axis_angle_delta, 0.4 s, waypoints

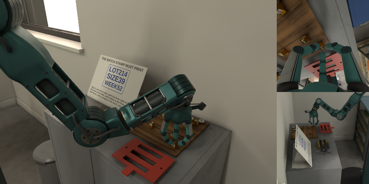R 521 -93 952, 0 0 -100, -70 -71 0, 23, tips 0 -20 152, 17 10 153, -17 10 153. Base. Camera 89 -520 1426, 49 76 -43, 84 -54 0

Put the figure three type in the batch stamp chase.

position: 0.0 0.1 -1.3; gripper: 2.3; thumb: 0.0 0.0 0.0; index: 0.1 0.0 -0.1; middle: 0.1 0.0 0.0
base: 0.0 0.0 0.0
